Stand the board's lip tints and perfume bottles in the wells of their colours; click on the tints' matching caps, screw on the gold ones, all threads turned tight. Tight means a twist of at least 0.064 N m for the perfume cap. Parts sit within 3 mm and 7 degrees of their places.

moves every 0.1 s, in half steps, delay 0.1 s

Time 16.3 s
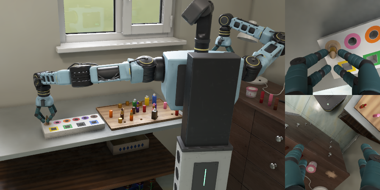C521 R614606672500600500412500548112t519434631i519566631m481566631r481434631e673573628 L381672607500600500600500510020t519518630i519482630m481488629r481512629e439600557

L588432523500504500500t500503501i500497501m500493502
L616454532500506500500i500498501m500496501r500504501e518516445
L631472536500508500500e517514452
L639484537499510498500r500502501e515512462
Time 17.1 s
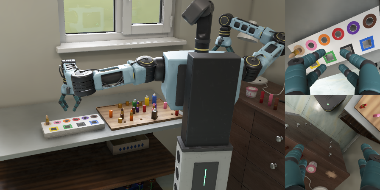C521 R614606672500600499412500548112t519434631i519566631m481566631r481434631e672573628 L414661616499600500600501503028t519522631i519478631m481479631r481522631e443603545

L642500540501512497500e493496514
L642500540501512497500e490494525
L641500538501512497500e486490535
L641500538501512497500e483486552
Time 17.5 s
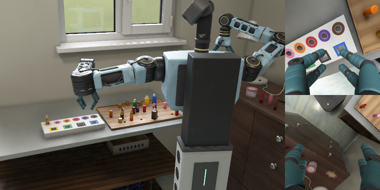C521 R614606672500600500412500548112t519434631i519566631m481566631r481434631e672573628 L436661623499600500600501496028t519522631i519478631m481478631r481522631e442603546

L643500537499512498500e479484563
L643500537499512498500e477476579
L640500536499514498500
L640500536501514497500
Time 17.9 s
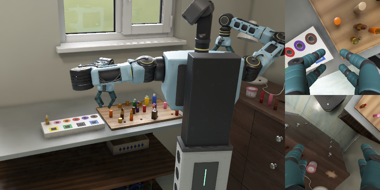C521 R614606672500600500412500548112t519434631i519566631m481566631r481434631e672573628 L458661629498600500599502490028t519522631i519478631m481478631r481522631e439600555

L640500536500514496500
L641500538500512496500
L641500538499512498500
L641500538499512498500
